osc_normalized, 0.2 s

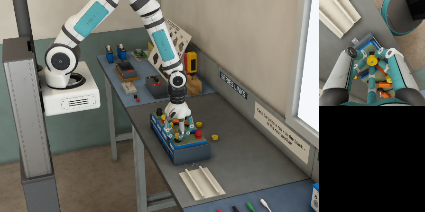R 468 -103 970, 0 1 -100, 4 100 1, 34, tips 0 -25 146, 23 -8 147, 15 21 147, -15 20 147, -24 -8 147. Base. Camera -42 -1555 1858, 26 86 -44, 95 -30 -3

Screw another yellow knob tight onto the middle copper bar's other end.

[0.000, 0.000, 0.002, -0.014, 0.005, 0.626, 0.57, 0.000, 0.000, 0.000, -0.008, 0.002, 0.002, 0.000, 0.000, 0.000, 0.003, -0.007, 0.001, 0.010, -0.001, -0.001, 0.000, 0.000, 0.000]
